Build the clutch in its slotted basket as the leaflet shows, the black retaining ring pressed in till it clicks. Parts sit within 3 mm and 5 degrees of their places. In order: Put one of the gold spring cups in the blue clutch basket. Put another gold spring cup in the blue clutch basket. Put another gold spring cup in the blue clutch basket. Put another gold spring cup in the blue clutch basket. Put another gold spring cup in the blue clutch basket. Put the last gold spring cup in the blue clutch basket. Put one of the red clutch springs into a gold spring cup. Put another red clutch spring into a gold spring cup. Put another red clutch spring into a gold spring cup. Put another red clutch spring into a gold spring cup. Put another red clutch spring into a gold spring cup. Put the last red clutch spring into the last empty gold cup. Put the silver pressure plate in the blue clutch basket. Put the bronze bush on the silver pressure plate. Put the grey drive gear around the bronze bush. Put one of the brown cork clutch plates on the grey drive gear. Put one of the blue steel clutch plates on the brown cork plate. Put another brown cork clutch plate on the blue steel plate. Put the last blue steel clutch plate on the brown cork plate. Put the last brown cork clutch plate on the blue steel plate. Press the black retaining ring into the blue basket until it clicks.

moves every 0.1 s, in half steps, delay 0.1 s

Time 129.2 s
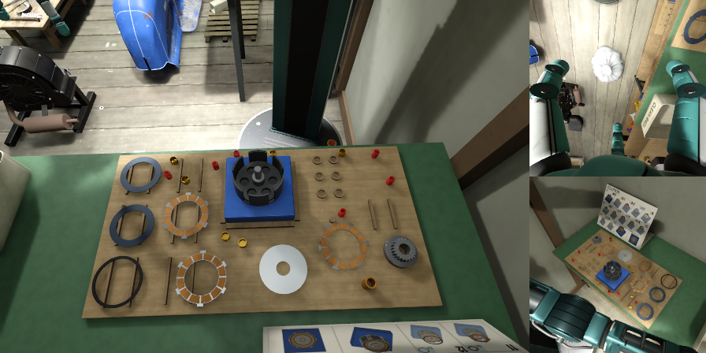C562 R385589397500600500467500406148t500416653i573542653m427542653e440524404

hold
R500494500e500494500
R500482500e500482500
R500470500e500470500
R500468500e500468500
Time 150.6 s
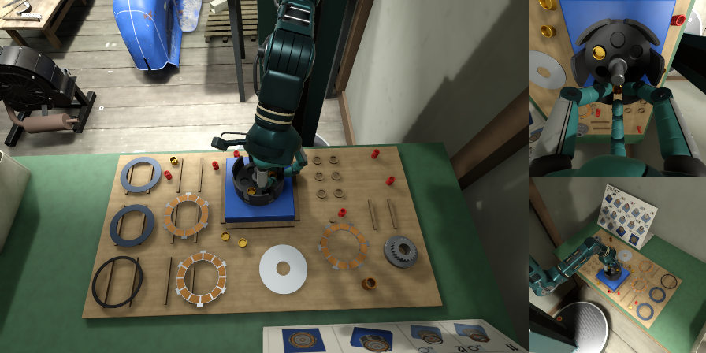C562 R501632323509600500548495588021t500482651i515509651m481511652e514581403

R500516500
R500508500
hold
hold
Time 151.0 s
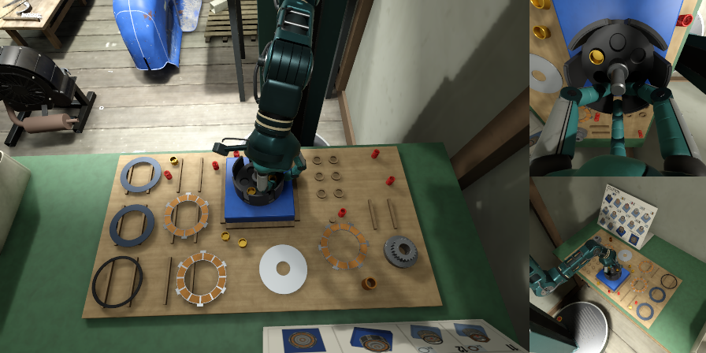C562 R501635323509600500548495588021t500482651i515509651m481511652e514581404

Rt500500501i501500501
hold
Rt500499500i501500500
Rt500499499m499501500
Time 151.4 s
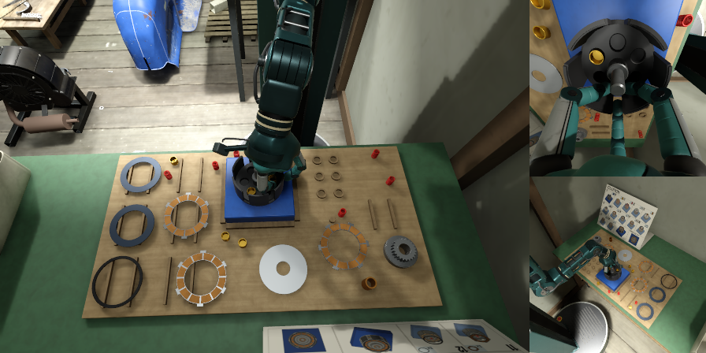C562 R501635323509600500548496588023t500481652i516509652m481511652e514581404

Ri501500499
hold
hold
Rt500499500i502501500
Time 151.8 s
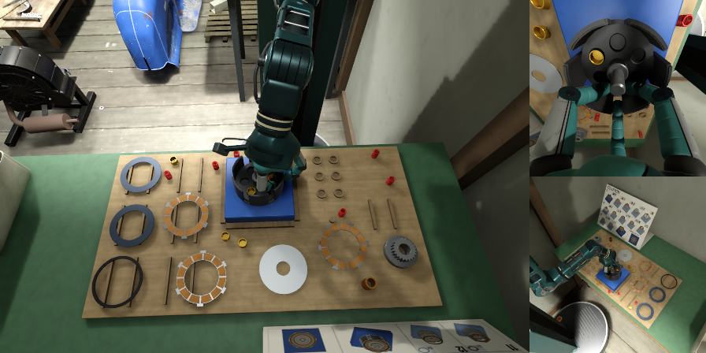C562 R501635323509600500548496588025t500480651i516509651m480511652e514581404

R500498500t500498501i502501501
R500496500t500498501i503502501
R500490500t500498501
R500470500
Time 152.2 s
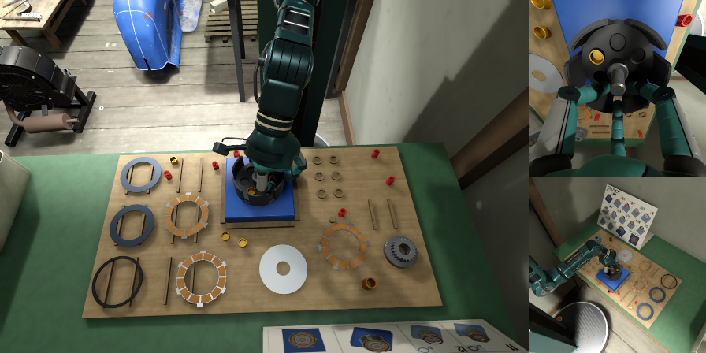C562 R501635323509600500548496588027t500478652i518511652m480512652e514581404

R498448500500502500500
R490426501500514502500t500499500
R479418507500526504500
R455444513500534504500
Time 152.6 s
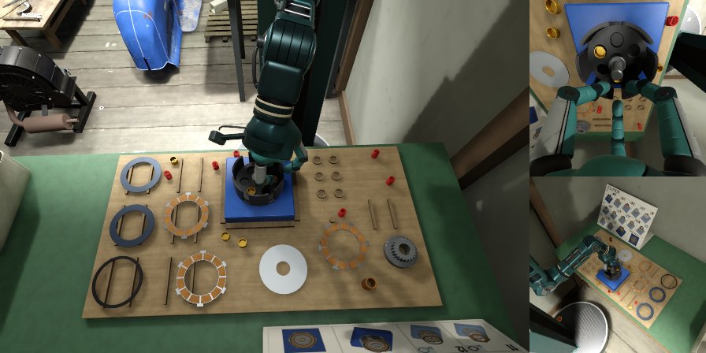C562 R500625323508600500551496586029t500477652i520511652m480512652e514581402

R430482520501538506500
R420508526503538506500
R422514525501538506500
R426516523501538506500
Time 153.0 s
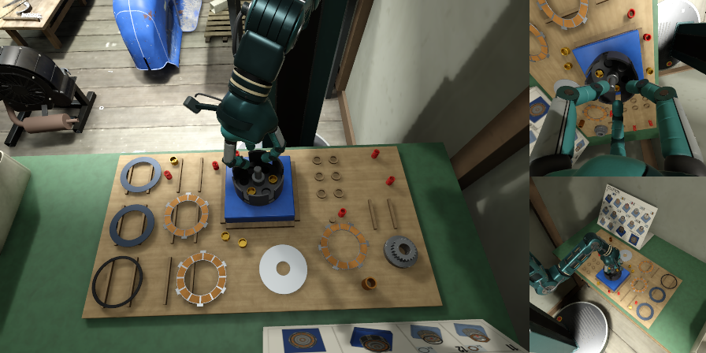C562 R488618327504600498571498570029t500477652i520511652m480512652e513581401

R430516520501538506500
R432514520501536506500
R432514520501536508500
R430514522501538508500
